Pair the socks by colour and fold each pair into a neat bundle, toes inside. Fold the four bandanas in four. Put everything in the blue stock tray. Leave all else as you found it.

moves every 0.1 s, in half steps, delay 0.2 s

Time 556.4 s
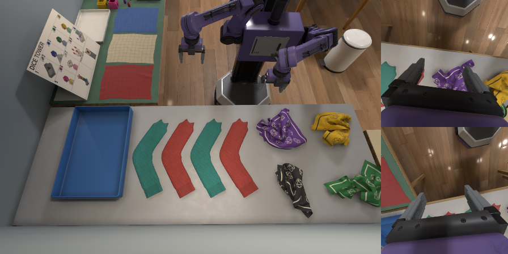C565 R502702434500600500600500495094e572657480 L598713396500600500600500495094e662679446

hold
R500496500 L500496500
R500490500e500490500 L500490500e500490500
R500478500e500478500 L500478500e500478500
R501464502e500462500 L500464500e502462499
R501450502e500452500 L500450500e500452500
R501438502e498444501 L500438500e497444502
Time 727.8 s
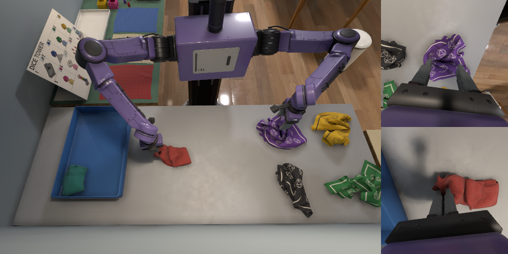C565 R458735327500600500598500520008e412638384 L604712352500600500505500600061e658658416

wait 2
R506492498500502500500
R512482496
R524468496500504500500
R531462496
R540462494500506500500
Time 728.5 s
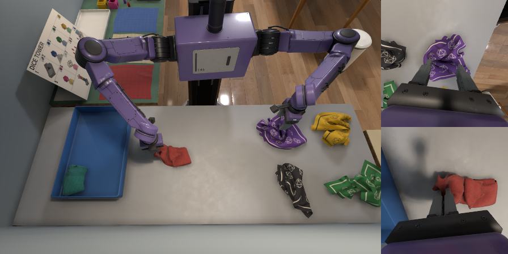C565 R459734327500600500598500519008e413636383 L604712352500600500505500600061e658658416

R543466492500506500500
R549476490502508499500e530482479
R550486492502508499500e532488476
R555498491502508499500e537492469
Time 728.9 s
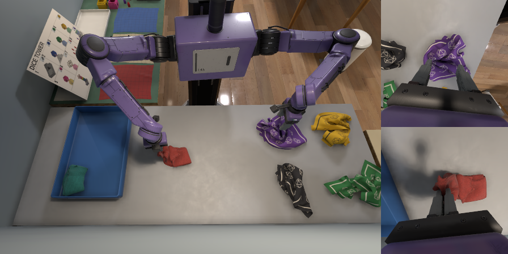C565 R465728326500600499599500516008e418632381 L604712352500600500505500600061e658658416

R558508492500508500500e542492466
R558514489500508500500
R559520491499508498500
R553526492499510498500
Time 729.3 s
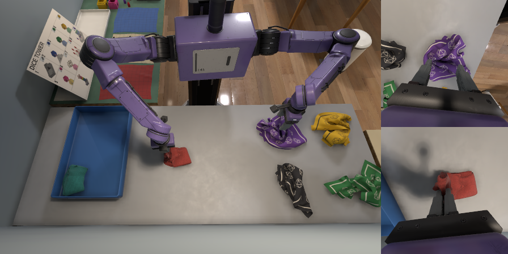C565 R474727324500600500599500511008e425631376 L604712352500600500505500600061e658658416

R549530493
R540536494500508500500
R533540494
R527538496500504500500
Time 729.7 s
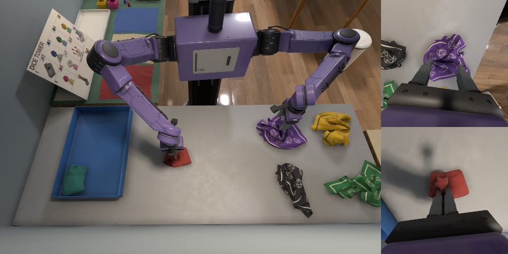C565 R482732323500600500600500507008e432631370 L604712352500600500505500600061e658658416

R519532499499504498500
R512520499
R504510499
hold
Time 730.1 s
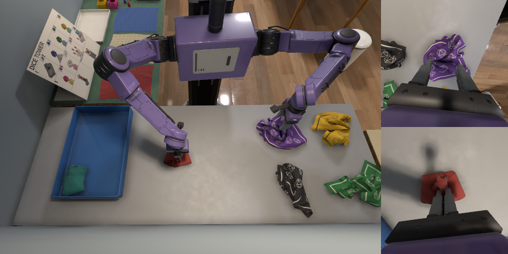C565 R487738322500600500600500504008e437632366 L604712352500600500505500600061e658658416

hold
hold
R500500500500500500510
hold
R498500501
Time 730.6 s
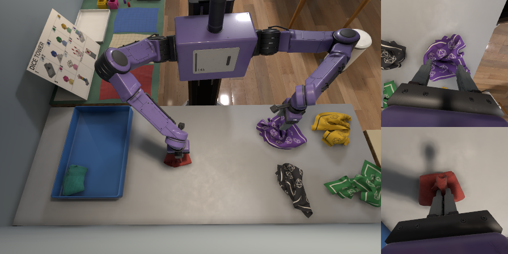C565 R487738322500600500600500504008e437633366 L604712352500600500505500600061e658658416

hold
R498500501500500500519
hold
R499500498500500500519
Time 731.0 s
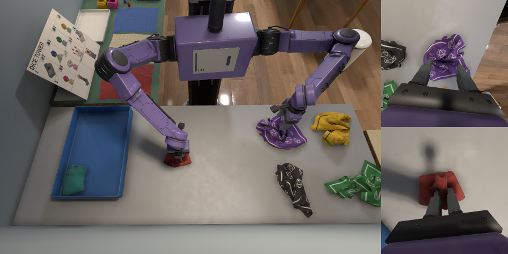C565 R487738322500600500600500504033e437633366 L604712352500600500505500600061e658658416

Re494506499
R497500499500500500518
hold
hold
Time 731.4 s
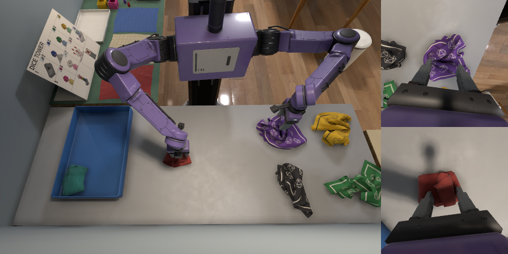C565 R487738322500600500600500504070e436633366 L604712352500600500505500600061e658658416

hold
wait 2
R507504500
R517508500
R530510501
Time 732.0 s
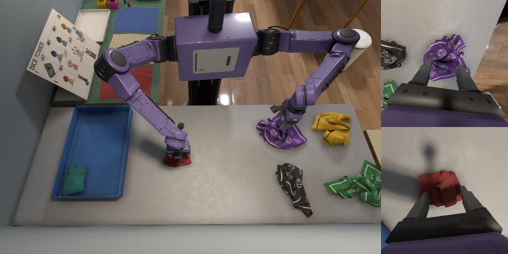C565 R487739322500600500600500504074e436633366 L604712352500600500505500600061e658658416

R543510502
R551508504
R560508502
R564506502e547506480
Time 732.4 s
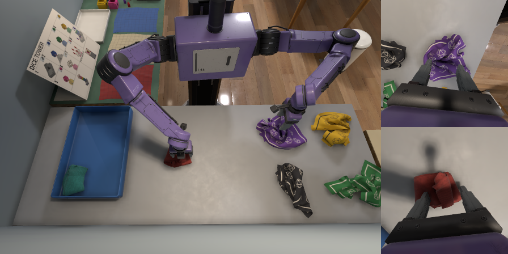C565 R491740322500600500600500504074e441633364 L604712352500600500505500600061e658658416

R567506502e547510480
R560504502
R547498501500496500504
R533476502500488500500
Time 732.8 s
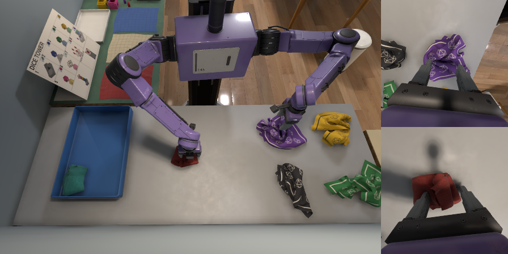C565 R502741322500600500600500504074e449634361 L604712352500600500505500600061e658658416

R520454501500478500500
R509444499499468498500
R504448499499464498504
R499462498500462500500e475500505
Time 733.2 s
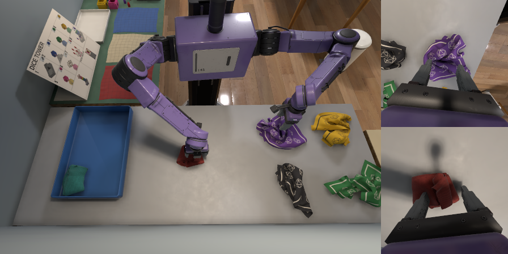C565 R507737323500600500599500511078e450633361 L604712352500600500505500600061e658658416

R497472499500462500500
R493482500500462500500
R490484500500460500503
R487486499500460500500
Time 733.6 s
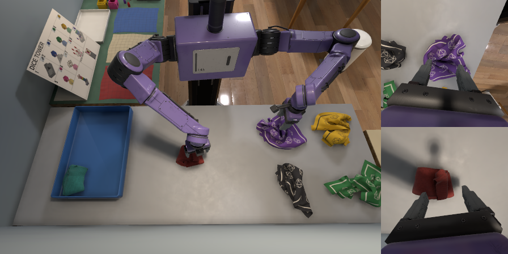C565 R507731322500600500595500532082e446633362 L604712352500600500505500600061e658658416

R484486499500458500500
R482488498500458500500
R479490498501458502503e469516504
R474492498501456502500
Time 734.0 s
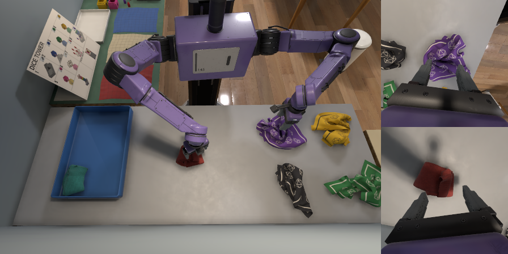C565 R505728322500600499585500553085e442634363 L604712352500600500505500600061e658658416

R472492498500456500500
R467494498500454500500
R464494498500454500500
R463496496500454500500
